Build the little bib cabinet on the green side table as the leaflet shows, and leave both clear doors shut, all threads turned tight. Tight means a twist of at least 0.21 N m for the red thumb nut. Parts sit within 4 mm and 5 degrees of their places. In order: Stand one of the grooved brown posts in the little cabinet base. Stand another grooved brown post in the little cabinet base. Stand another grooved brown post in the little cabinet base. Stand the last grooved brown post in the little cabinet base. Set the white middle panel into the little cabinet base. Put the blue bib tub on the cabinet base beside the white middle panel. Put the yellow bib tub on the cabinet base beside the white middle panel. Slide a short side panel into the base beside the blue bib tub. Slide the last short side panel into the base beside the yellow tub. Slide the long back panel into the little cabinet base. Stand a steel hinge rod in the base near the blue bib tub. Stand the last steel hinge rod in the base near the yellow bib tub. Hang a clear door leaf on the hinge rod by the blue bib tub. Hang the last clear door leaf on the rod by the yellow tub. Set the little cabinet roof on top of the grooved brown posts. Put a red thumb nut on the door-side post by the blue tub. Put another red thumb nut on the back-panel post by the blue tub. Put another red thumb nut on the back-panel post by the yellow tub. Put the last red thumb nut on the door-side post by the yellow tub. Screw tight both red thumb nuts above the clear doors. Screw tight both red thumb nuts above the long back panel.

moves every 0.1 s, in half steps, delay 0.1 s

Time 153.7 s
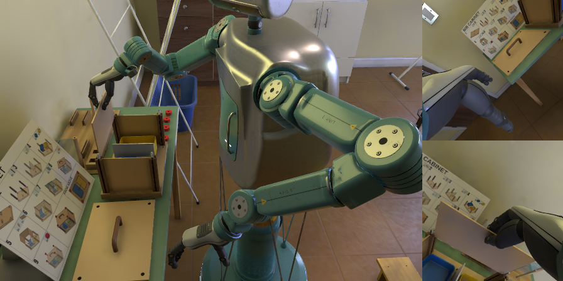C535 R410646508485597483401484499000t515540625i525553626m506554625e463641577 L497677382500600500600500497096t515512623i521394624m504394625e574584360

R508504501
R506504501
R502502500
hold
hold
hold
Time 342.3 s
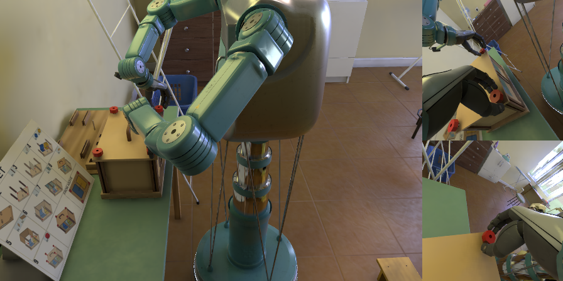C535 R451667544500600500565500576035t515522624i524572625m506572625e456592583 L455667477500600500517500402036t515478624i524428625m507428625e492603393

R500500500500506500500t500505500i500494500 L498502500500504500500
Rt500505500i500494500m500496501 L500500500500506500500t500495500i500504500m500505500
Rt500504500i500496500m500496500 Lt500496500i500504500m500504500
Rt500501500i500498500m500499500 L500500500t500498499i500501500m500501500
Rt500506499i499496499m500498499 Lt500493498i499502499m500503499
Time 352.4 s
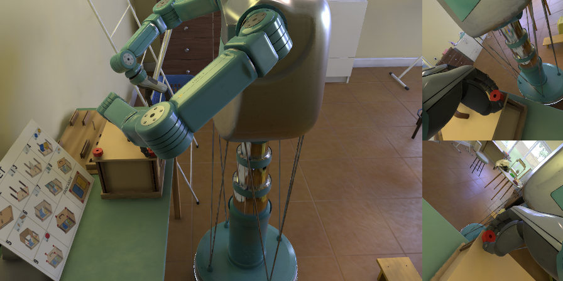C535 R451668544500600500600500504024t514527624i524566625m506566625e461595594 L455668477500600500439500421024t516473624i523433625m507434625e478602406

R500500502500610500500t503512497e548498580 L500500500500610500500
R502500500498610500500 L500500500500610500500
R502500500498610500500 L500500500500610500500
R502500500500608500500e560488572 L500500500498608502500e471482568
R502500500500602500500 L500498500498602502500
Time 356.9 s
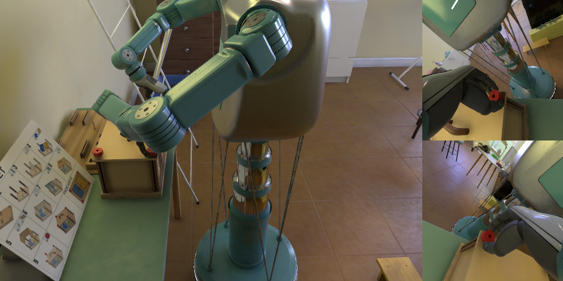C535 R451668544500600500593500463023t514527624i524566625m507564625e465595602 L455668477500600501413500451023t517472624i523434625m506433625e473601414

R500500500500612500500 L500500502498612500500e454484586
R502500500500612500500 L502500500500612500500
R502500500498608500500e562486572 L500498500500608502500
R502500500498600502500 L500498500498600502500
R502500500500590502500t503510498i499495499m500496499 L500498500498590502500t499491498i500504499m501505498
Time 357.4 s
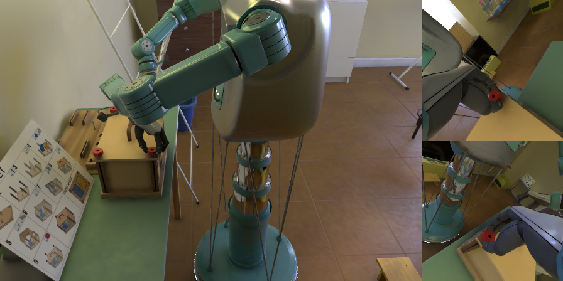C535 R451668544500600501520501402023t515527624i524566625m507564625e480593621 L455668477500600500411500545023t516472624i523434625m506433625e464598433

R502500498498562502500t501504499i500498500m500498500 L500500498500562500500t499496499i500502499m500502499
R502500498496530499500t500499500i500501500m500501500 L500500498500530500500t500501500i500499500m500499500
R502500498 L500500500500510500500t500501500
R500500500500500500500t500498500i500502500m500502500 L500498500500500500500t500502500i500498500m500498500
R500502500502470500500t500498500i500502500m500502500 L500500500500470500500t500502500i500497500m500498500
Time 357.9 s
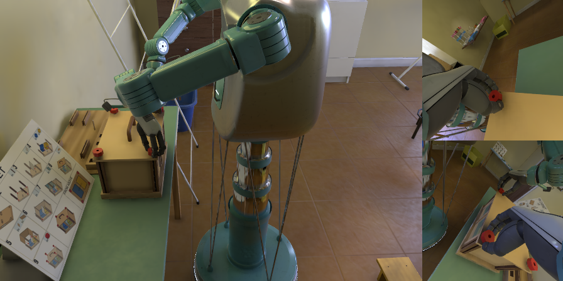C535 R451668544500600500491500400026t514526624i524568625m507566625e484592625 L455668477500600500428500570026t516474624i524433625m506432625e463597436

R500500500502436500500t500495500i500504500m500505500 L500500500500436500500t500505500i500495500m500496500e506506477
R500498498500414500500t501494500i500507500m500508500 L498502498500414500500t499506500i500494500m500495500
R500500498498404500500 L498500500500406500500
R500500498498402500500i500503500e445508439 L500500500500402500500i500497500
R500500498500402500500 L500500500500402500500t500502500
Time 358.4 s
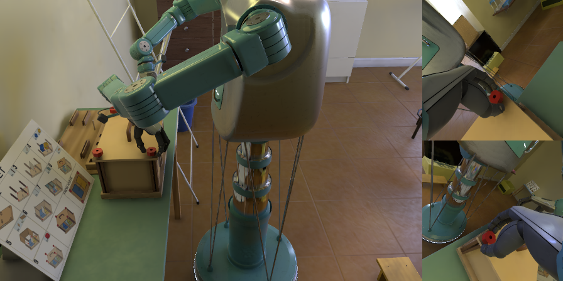C535 R451668544500600500554500416040t515520624i524575625m507574625e476594617 L455668477500600500401500511038t515480624i524427625m506426625e466599429

R498500500502402500500 L500500498500402500500e533508428
R498500500502402502500 L500500498500402500500
R500500500502402502500 L500500500500404500500
R502500500502402500500e462494431 L502502500500404500500
R500500500502402500500 L500500500500402500500e552498425
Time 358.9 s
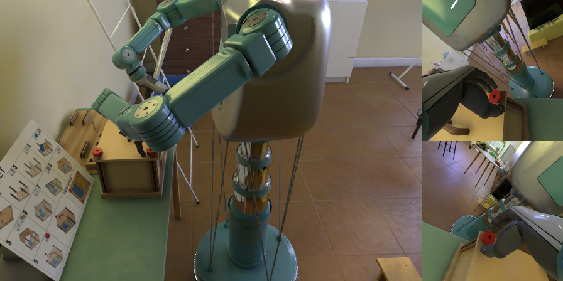C535 R451668544500600500600500499041t515519624i524575625m507575625e461594595 L455668477500600499436499423040t515481624i524426625m506426625e478602407

R498500500500402500500t500501500 L500500498502402500500
R500500500500404500500t500502500m500499500 L502500498502404500500t500499500
R500500500500406500500t500506500i500498500m500497500e484484459 L502500500500406500500t500495499i500501500m500502499
R500500500500428500500t500501500i499500500m499500500 L502498502502428500500t500499500i500499500m501500500e541508472
R500500500500464502500t500505499i500497499m500497499 L500498502502464500500t500495500i500502500m500502500
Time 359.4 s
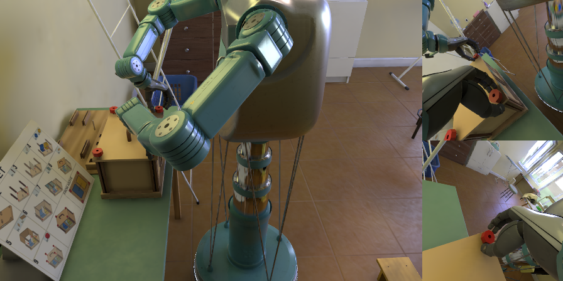C535 R451668544500600500569500573036t515523624i524574625m507573625e456591583 L455668477500600500513500401037t516478624i524426625m506427625e491602393

Rt500498500i500498500m500499500 L500500502t500492499i500504500m500504499
Lt501488498i499506499m500506498
Lt500502500i500499500m500500501
L500500500500494500500t499507502i500498501
L498502500500484500500t499509502m500497502
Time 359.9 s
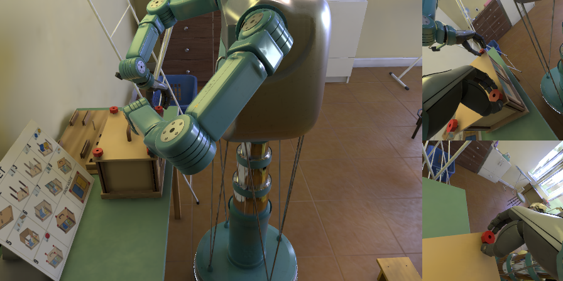C535 R451668544500600499566501576036t515521624i524572625m507572625e456591583 L455668477500600500519500402032t515475624i523428625m506429625e492603393

R500500500500502500500t500504500i500496500m500495500 L498502498500486500500t500503501i500504500m500505500
R500500500500504500500 L500500498500496500500i500505500
R500500500500506500500t500504500i500496500m500495500 L500500500500502500500i500505500m500506500
Rt500504500i500496500m500496500 Lt500499500i500505500m500501500
Rt500504500i500496500 Lt500494499i500501499m500502499
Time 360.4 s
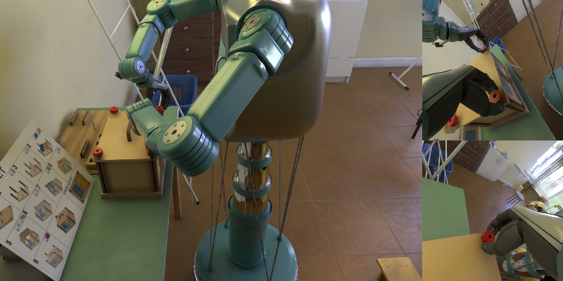C535 R451668544499600499568501573028t515525624i524568625m506567625e456591584 L455668477500600500524500403031t515479625i523432626m506433626e493603392

R500500500t500503499i500499499m500499499 Lt501489498i500502499m500504498
R500500500500520498500t501507498i499498499m500498499 L500500500500522500500t501486497i499504499m500505498
R500500500500556500500t501511497i499496499m500496498 L500500500498558500500t501491498i499504499e463480518
R500500500500586500500 L498500500498586500500t500491498i499506499m500506498
R498500502500602500500i499494499m500495499 L498500500500602500500
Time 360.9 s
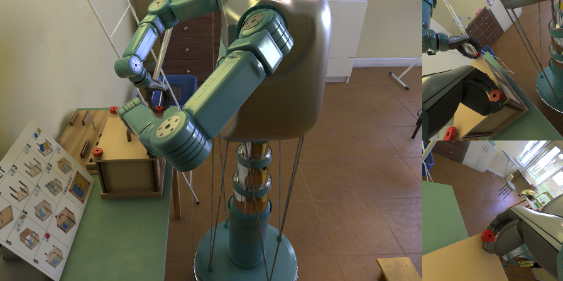C535 R451668544499600500589501545024t514527624i524567625m507565625e458593587 L454668477500600499488499401025t516473624i523433625m506434625e486601396

R500500502500610500500t502511498e525510563 L500500500502610500500t499490498
R500500500500612500500 L500500500502614500500t499489497i500506498m500506498
R500500500498614500500t503512497i500494498m499495498 L500500502500614500500
R500500502498614500500e550500585 L500500502498614500500e443488592
R502500502500614500500 L502498502498614500500e447478591
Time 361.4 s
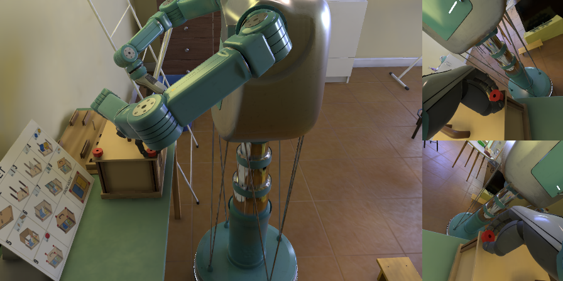C535 R451668544500600500590500456023t514528624i524566625m506565625e465595602 L454668477500600500414500449024t516473624i524434625m506434625e474601412

R502500500500612500500 L500498500500614500500
R502500500498610502500 L500500500500612500500e468478576
R502500500498602502500 L500500500500602502500
R502500500498594500500 L500498500500594502500
R502500498498570500500t502506499i499497500m500498500 L500498500500570500500t499495499i499503500m500503499
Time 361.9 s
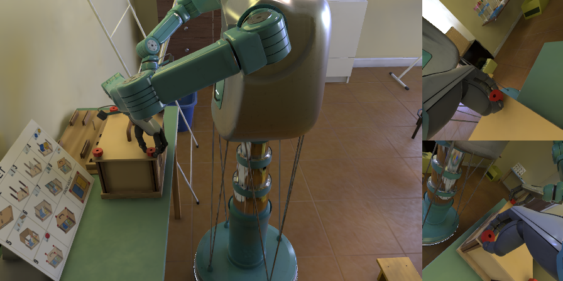C535 R451668544500600501513501401023t514528624i524566625m506564625e480593621 L455668477500600500410500544024t516473624i524434625m506434625e464596432

R503498496498538502500t500499500i500499500m500499500 L500498500498538500500t500499500i500500501m500501500
Ri500501500m500501500 L500500500500514500500t500501500i500499500m500499500
Rt500499500i500502500m500502500 Lt500501500i500498500m500498500
R502502500500482500500t500499500i500503500m500503500 L500500500500480500500t500502499i500498499m500498499
R502502500500448500500t500498500i500503500m500503500 L500500500500448500500t500503500i500497500m500497500
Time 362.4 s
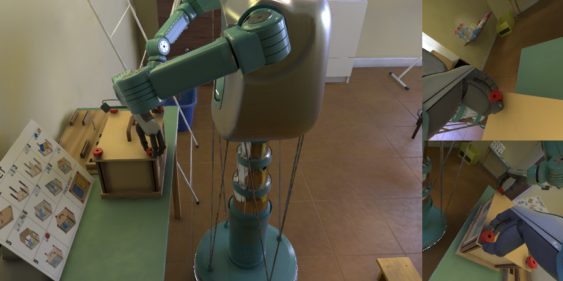C535 R451668544500600500492500400027t514526624i524569625m506567625e484592625 L455668477500600500421500562028t516475624i524432625m506432625e463595436

R498500500500422500500t501494500i500506500m500507500 L500500498500422500500t499506500i500495500m500494500e509508465
R498498498500410500500t501494500i500504500m500507500 L500500498500410500500i500495500m500494500
R500498498500404500500i499503500 L498500500500404500500m500496500
R500500498500402500500e441506434 L500500500500402500500i500498500
R500500498500402500500 L500500498500402500500e530508426
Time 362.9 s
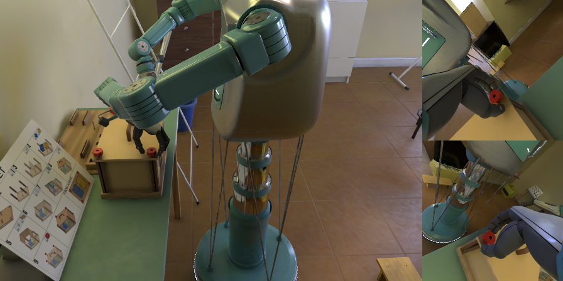C535 R451668544500600499560500420040t515520624i524574625m506575625e475594616 L454668477500600500400500494040t516481624i524426625m506426625e466598427

R498500500502402500500 L500500498500404500500
R500500500502402500500m501500500 L500500500500404500500
R500500500502402502500e460494429 L502500500500402500500
R500500500500402502500 L502500500502402500500
R500500500502402500500 L500500498502402500500e553492431
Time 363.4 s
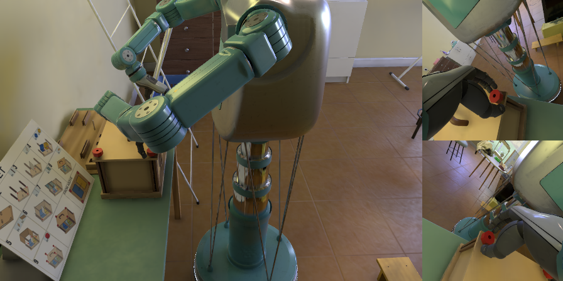C535 R451668544500600499600500497040t515519624i524574625m507575625e462594597 L454668477500600499442499418040t516481624i524426625m506426625e476600407

R500500500502402500500 L500502498500404500500t499498500i500502500m500502500
R500500502500402500500t501504500i500498500m500498500e479486452 L500500500500404500500t500496500i500501500m500501500e552502451
R500500500500416500500t500502500 L502498502502414500500t500500501i500500501e556526466
R500500500500452500500t501504500 L502498502502450500500t500499500i499500500
R500500500500484500500t500499500i501500500 L500500502502482500500t500494499i499504499m500503499
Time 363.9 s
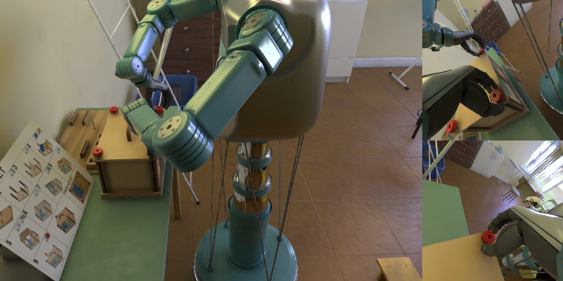C535 R451668544500600500570500571036t515522624i524573625m507573625e456591584 L455668477500600500520500402038t515479624i524426626m506427625e490601393

Rt500502500i500499500m500499500 Lt500499500i500501500m500500501
Rt500499500i500500501 Lt500501500
R500500500500498500500i500500501 Li500499501m500499501
R500502500500488500500i500501500
R500504502500482500500t500503500i500495499m500497500 Lt500497500i500504499m500505499
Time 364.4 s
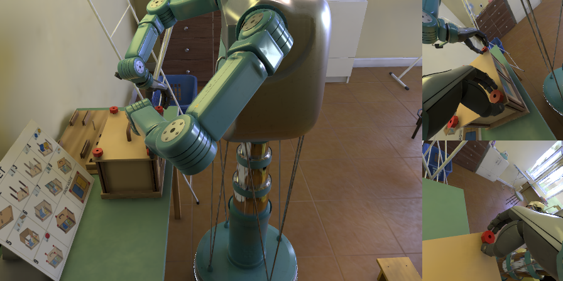C535 R451668544500600500567500574036t515522624i524573626m507572625e456591583 L455668477500600500523500403036t515479624i524427626m506427626e492602392

Rt500504500i500493499m500495500 L500500500498504500500t500496500i500506499m500506499
R500500500500500500500i500495500 L500500498498506500500i500506500m500506500
Rt500503500i500496500m500495500 Lt500496500m500504500
Rt500501500i499500500m499500500 Li500501500m500503500
Rt500505499i499498499m500499499 Lt500498500i500501500m500501500
R500500500500512502500t501510498i499496499m500497499 L500502500500512500500t500494499i500504499m500503499
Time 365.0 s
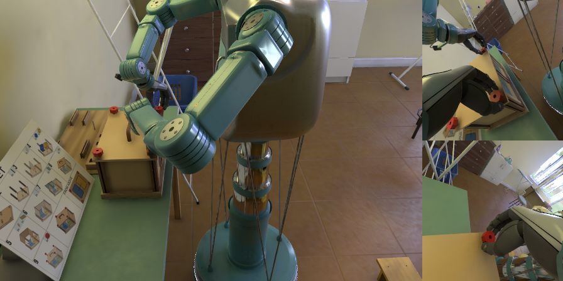C535 R451668544500600500562500578027t515525624i524567625m507567625e456591583 L455668477500600500520500402027t515475624i524433626m506433626e491602393

R500500500500548502500t501512497i500494498m500495498 L500502500500546500500t501490498i499506499m500505498
R500500500500580500500t501512497i500493498m500494498 L500502500500578500500
R500500502500598498500e516510541 L498500502500596500500t500490497i499506498m500505498
R500500502500606500500t503509498i499494499m500495499 L500500502500606500500t499489497m500505498
R500500500500612500500t503508498i499495499m499496499 L500500500500612500500t499490497
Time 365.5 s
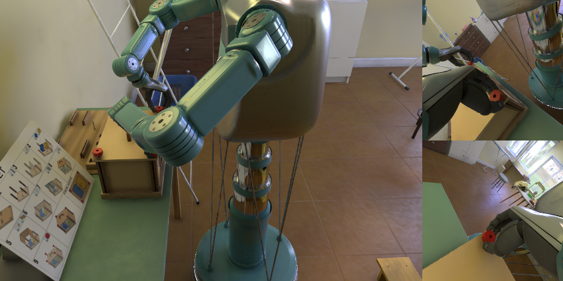C535 R451668544500600500596500529024t514527624i524566625m507566624e459594591 L454668477500600499463499407024t516473624i523434625m506434625e481601402

R500500500498614500500t503509498e537506577 L500500500500614500500e438494585
R500500500498612500500t503511498i499494499m500495499 L500500502500614500500
R500500500500612500500 L500500502500612500500
R502500500500614500500t503512497i499493498 L500500500500612500500e455478584
R502500502498614502500e562488581 L500498500500612502500
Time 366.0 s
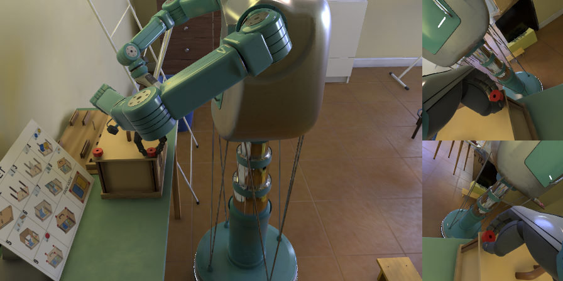C535 R451668544500600501574501433024t514527624i524566625m507565625e472595612 L455668477500600501401500483024t516473624i524434625m506434625e467598424

R502500502498606502500 L500498500498606502500
R502500500500598500500 L500500500498600500500
R502500498500578500500t502506499i499496499m500497499 L500500500500580500500t499494499i500503499m500503499
R502500498498544502500t500501500i500499500m500499500 L500498500500544500500t500499500i500501500m500501500
R502500498498518502500t500499500i500501500m500501500 L500498500500516500500t500501500i500499500m500499500
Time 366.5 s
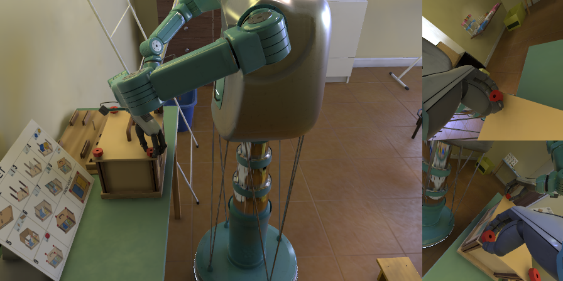C535 R451668544500600500498500400024t514527624i524566625m507565625e483592624 L455668477500600500423500563025t516474624i524434625m506434625e463595436

Rt500499500i500502500m500502500 Lt500501500i500498500m500498500
R502500500500484500500t501498500i500503500m500503500 L500500500500484500500t500502500i500497500m500498500
R500500500502448500500t501498500i500503500m500503500 L500500500500448500500t500503500i500497500m500497500e503504480
R498500500502420500500t501494500i500506500m500508500 L500502500500420500500t499506500i500494500m500494500
R498500498500408500500i499505500 L498500498500408500500t499504500m500494500
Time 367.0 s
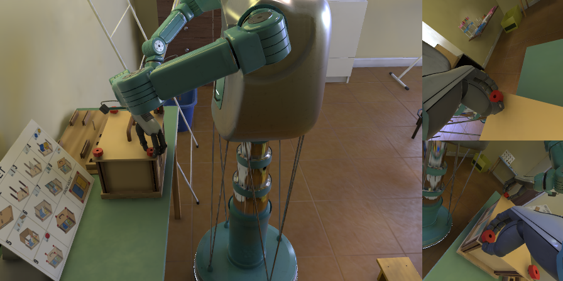C535 R451668544499600501518501402031t515524624i525570625m507569625e479593621 L455668477500600500411500546031t516477624i524430625m506431625e464596433

R500498498500404500500m500504500e445508439 L500500498500404500500t499503500
R502498498500402500500 L502500500500402500500
R500500500500400500500 L500500500500402500500i500499500e531508428
R500502500500402500500 L500500500500404500500
R498500500502402500500e455494426 L500500500500404500500
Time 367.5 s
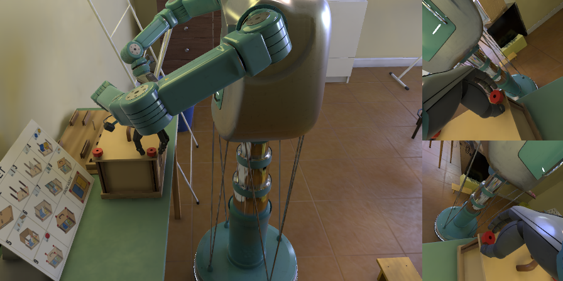C535 R451668544500600499583500444040t515519624i524574625m507575625e468595607 L455668477500600499405500468040t515481624i524426625m506425625e469599419

R500500500502402500500 L500500498500402500500
R500500500502402502500 L500500498502402500500e552496425
R500502500502402502500 L502502498502402500500
R500500500502402500500t500501500 L500500500500404500500t500498500i500502500m500502500
R500500500500404500500t500505500i500498500m500498500e481484454 L502500500500404500500t500496500i500501500e552504451
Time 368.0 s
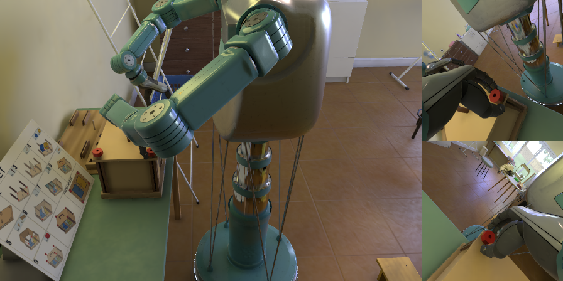C535 R451668544500600500595501530041t515519624i524574625m507575625e459593590 L454668477500600499466499406040t515481624i524425625m506425625e482599400

R500500500500416500500t500502500 L502498502502414500500t500500501i500500501m500501500e556524464
R500500500500450500500t500505500i500498500m500498500 L502498502502450500500t500499500i500501500m500501500
Rt500499500 L500500502502482500500t500501500
R498500502 Lt500499500
hold
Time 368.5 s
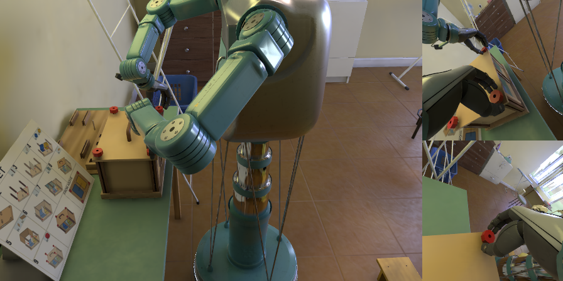C535 R451668544500600500563500578035t515523624i524572625m507572625e456591583 L455668477500600500523500403037t515479624i524427625m506427625e492602392

hold
L500502498498510500500
Rt500502500i500498500m500497500 L500502500498518500500t500497500i500502500m500503500
R500500500500502500500t500504500i500495500m500495500 L500502500500516500500t500495500i500504500m500505500
R500500500500506500500t500504500m500495500 L500500500500510500500t500495500i500504500m500505500
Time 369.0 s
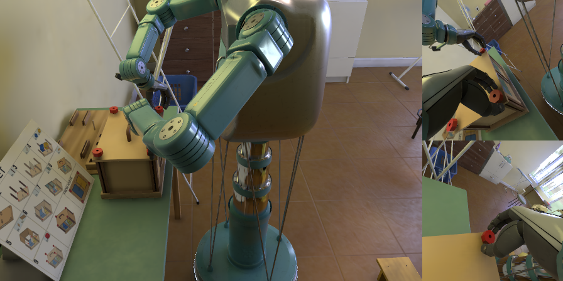C535 R451668544500600500564500577034t515522624i524571625m507571625e456591583 L455668477500600500515500401033t515477625i524428625m506429625e490601393

Rt500504500i500495500m500495500 L500500500t500495500i500504500m500505500
Rt500504500 Li500504500
Rt500501500i500499500m499500500 Lt500497499i499500500m500501499
R500500500500506500500t501505499i500498499m500498499 L500500500500506500500t500492498i499502500m500503499
R500500500500540500500t501510497i499496498m500496498 L500502498500540500500t501487496i499504499m500505498
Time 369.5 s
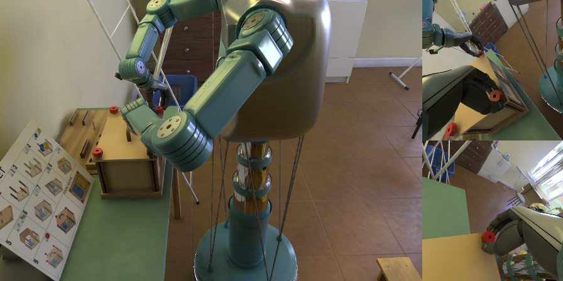C535 R451668544500600500565500576027t515525625i524567626m506566625e456591583 L455668477500600500512500401026t516474625i524432625m506433626e490601393

R500500500500576500500t501512497i499494499m500494498 L500500500500576500500t501487497m500506498
R500502500500598500500 L500500502500596500500t500488497i500506498m500507498
R500500502500608500500t502511498i499493499e522508556 L500500502500606500500
R500500502500612500500t503512497i499493498m500495498 L500500500500610500500t499488497
R500500500500614500500 L500500500500612500500m500507498
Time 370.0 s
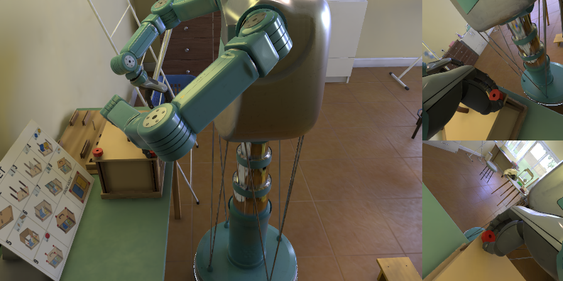C535 R451668544500600500598500518023t514527624i524566625m506565625e459594592 L455668477500600500449500414024t517472624i524433625m506433625e480601403

R500500500498614500500e546504582 L500500502500612500500
R500500500498614500500 L500500502498610500500t498488497i499505499
R502500500500612500500 L500500500498610502500
R502500502500612502500e563488579 L500500500500612502500e468480574
R502500500498606502500 L500500500500606500500
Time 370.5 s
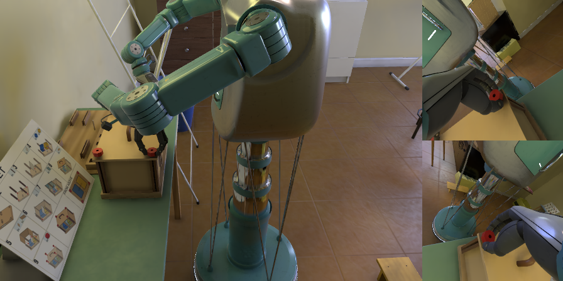C535 R451668544500600501565500424023t514527624i524566625m507565624e472595612 L455668477500600500400500498024t516472624i524433625m506433625e467600425

R502502500498598502500 L500500500498596500500t499489497
R502500500498582500500t502508498i499496499m500497499 L500498500498580500500t499493498i500503499m500504498
R502500498498550500500t500502500i500499500m500499500 L500498500500548500500t500498500i500501500m500501500
R502500498500520502500t500499500i500501500m500501500 L500500500500520500500t500501500i500499500m500499500
R502500498t500499500i500502500m500502500 Lt500501500i500498500m500499500
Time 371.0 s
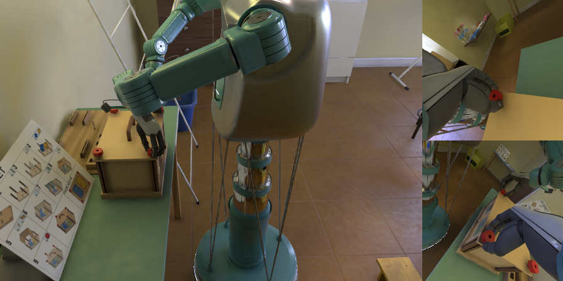C535 R451668544500600500493500400024t514527624i524566625m507565625e484592625 L455668477500600500427500568025t516472624i524433625m506432626e463596437

R502500500500490500500t501498500i500502500m500502500 L500500500500490502500t500502500i500498500m500498500
R500500500500458500500t501498500i500503500m500503500 L500500500500458502500t500502500i500497500m500497500
R498500500500428500500t501494500i500506500m500507500 L500500498500428500500t499507500i500493500m500494500e507508471
R500500498500412500500i500506500m500508500e451508454 L498500498500412500500i500495500
R500500498500406500500i500504500m500505500 L498500500500406500500
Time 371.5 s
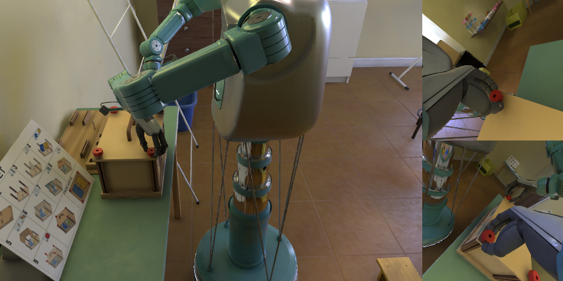C535 R451668544500600500526500403035t515522624i524572625m507571625e478593619 L455668477500600500408500540036t516478625i524427625m506427626e465598432

R500500498500402500500 L500500500502402500500
R500500498500402500500 L500500500502402500500
R500498500502402500500e447500427 L500500498500402500500e534508426
R500500500502402500500 L500502498500404500500
R498500500502402500500 L500500500500404500500
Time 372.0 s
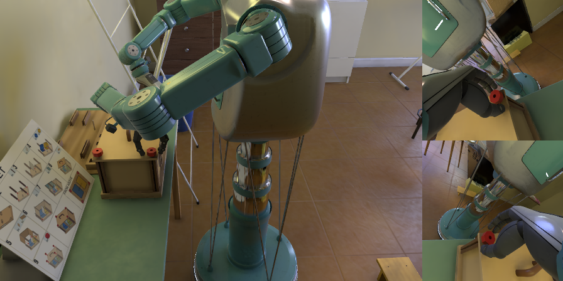C535 R451668544500600499587500451040t515519624i524575625m507575625e467594605 L455668477500600499408499462040t515481624i524425625m506425626e471601418

R500500500502402500500e464492432 L502500500500402500500
R500500500500402502500 L500500500502402500500
R500502500500402502500t500502500i500498500m500499500 L500500498502404500500t500498500i500502500m500503499e553494435
R500500500500404500500t500503500i500499500 L500500500500404500500t500495499i500501500
R500500500502408500500t500501500m500500501e484484459 L502500500500408500500t500498500m500502500
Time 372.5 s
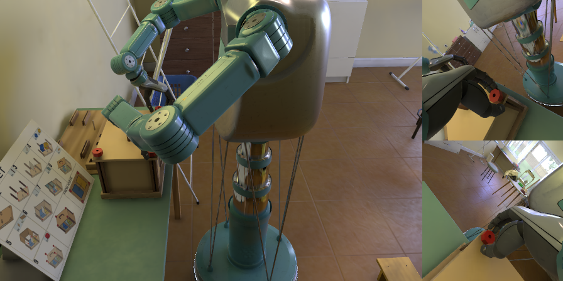C535 R451668544500600499592500539040t515520624i524574625m507574625e458593589 L454668477500600499472499404040t515481624i524426625m506426626e484601399

R500500500502438500500t500502500i500499500 L504498503502438500500t500497500i500501500m500501500e539510474
R500500500t501506499i500496499m500497499 L502498502504474501500t500501500
R500500500500496500500t501500500i500499500m500499500
Rt500498500m500499500 L498500500
hold
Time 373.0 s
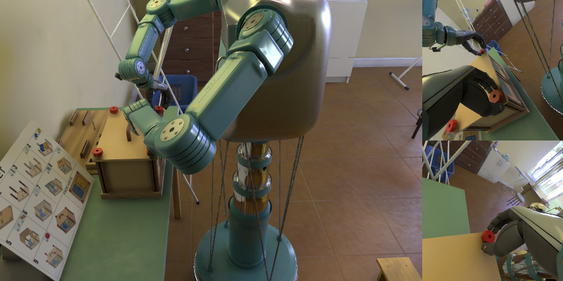C535 R451668544500600500566500575033t516524624i524571625m507573625e456591583 L455668477500600500517500402035t515478624i524427625m506428625e491602393

R500502500500494500500m500499500
R500502502500484500500t500501500i500499500m500498500 Lt500499500i500501500m500501500
Rt500504500i500495500m500495500 L500500500498502500500t500496500i500504500m500505500
R500500500500500500500m500495500 L500500500498504500500
Rt500504500i500495500m500495500 L500500500500504500500t500496500i500504500m500505500
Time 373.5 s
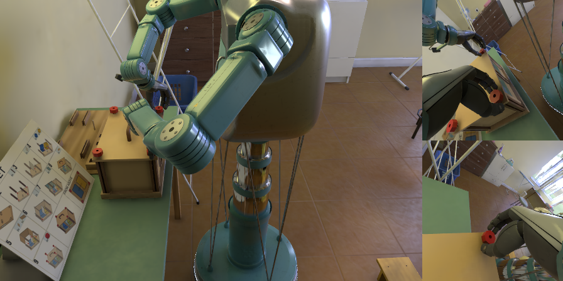C535 R451668544500600500560500580031t515523624i524569625m507570625e455590582 L455668477500600500516500401031t515476624i524430625m506431625e491602393

Rt500503500i500496500m500496500 Lt500497500i500504500m500503500
Rt500499500i500499500m500499500 Lt500501500i500501500m501500500
R500500500500502500500t500505499i499498499m500498499 L500502500500504500500t500497499m500502499
R500500500500532500500t501510498i499496499m499496498 L500502500498532500500t500491498i499502499m500504498
R500500500500572500500t501513497i499495499m499495498 L500502500498570500500t501487497i499505499m499506498
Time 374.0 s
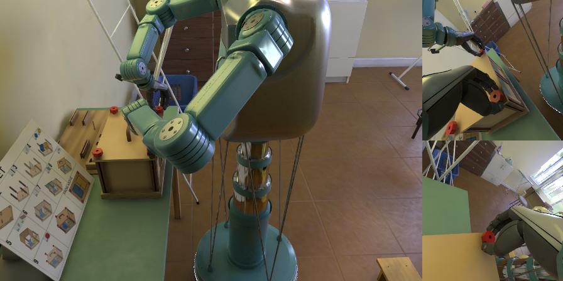C535 R451668544500600500562500579027t515524624i524566625m507566625e455591582 L455668477500600500514500401027t515475624i524433625m507433625e491602393

R500500502500596500500 L500500502500594498500t500489498
R500500502498606500500t502512497i499493498m500495498e520510554 L500500502500606498500i499505499m500506498
R500500500498612500500t502510498m500495499 L500500502500610500500i499505499m500507498
R500500500500614500500t503511498 L500500500500612500500
R500500502500614500500e540502579 L500500500500614500500t499490497
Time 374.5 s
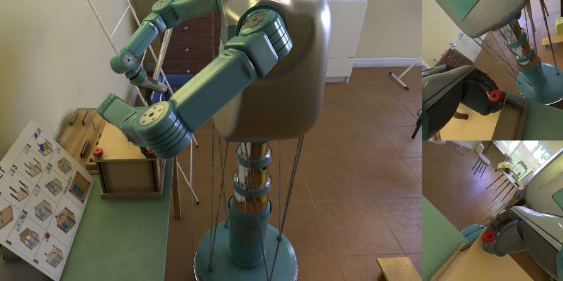C535 R451668544500600500600500496023t514527624i524566625m506565625e462595598 L455668477500600500430500429024t516473624i523433625m506434625e475602411

R500500502500612502500t503512497 L500500500500614500500
R500500500500612502500 L500500500500612500500
R502500500498614500500 L500500500500612500500e466482578
R502500502498610500500 L500500502500608500500
R500502502500602502500e554482559 L500498500498600502500
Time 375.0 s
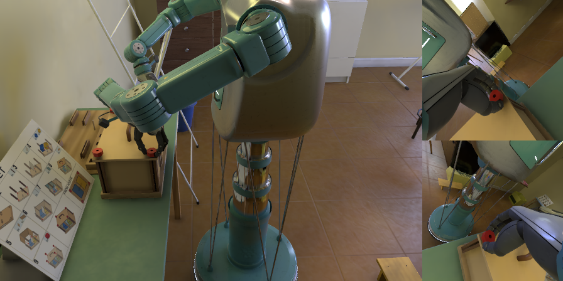C535 R451668544500600501556501417023t514527624i524566625m506565625e473594615 L455668477500600501401500514024t516473624i523433625m506434625e466599428

R500500500500588502500t502508498i499495499m500497499 L500498500500586502500t498494499i500503499m500504499
R502500498498554502500t501502500i500498500m500499500 L500500500500554500500t500498500i500501500m500501500
R504500499498522500500t500499500i500501500m500501500 L500500500500524500500t500501500i500499500m500499500
R502500498500506500500t500499500m500501500 L500500500500506500500i500498500m500498500
R500500500500492500500t500498500i500502500m500502500 L500500500500492500500t500501500i500498500m500498500
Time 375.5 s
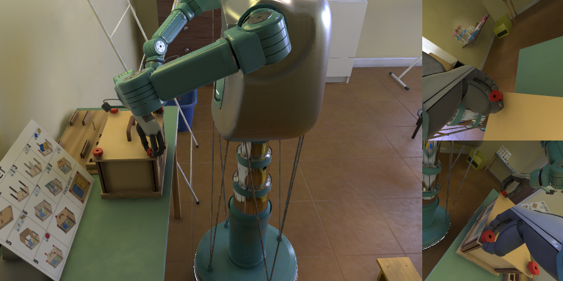C535 R451668544500600500496500400025t514526624i524567625m506565625e483591624 L455668477500600500428500569026t517474624i523433625m506433625e463596437

R500500500500458500500t500498500i500503500m500503500 L500500500500458500500t500502500i500497500m500497500
R500500500500424500500t500494500i500506500m500508500 L500500500500424500500t500506500i500494500m500494500e509510471
R500500498500408500500t501495500i500507500m500509500 L500500498500406500500t499505500
R500500498500404500500t501496500i500505500 L500500498500402500500t499504500m500496500
R500500498500402502500i500502500m500502500e443506435 L500500500500402500500
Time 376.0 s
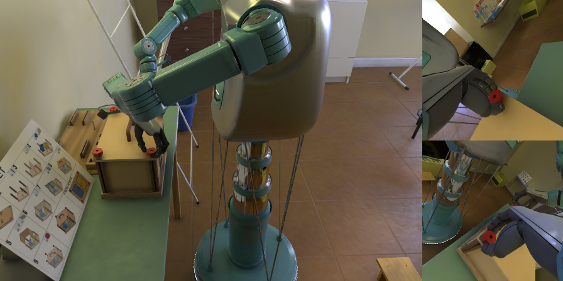C535 R451668544500600500548500412039t514520624i524574625m506575625e474594615 L455668477500600500402500521038t516479624i523426625m506427625e466599428

R498498498500400502500 L500500500500404500500i500499500e529510432
R498500500502402500500 L500500500500404500500t499501500
R500500500502402500500 L500500500502402500500
R502500500502402500500e462496429 L500500498502402500500e549504423
R500500500500402500500 L500500498500402500500
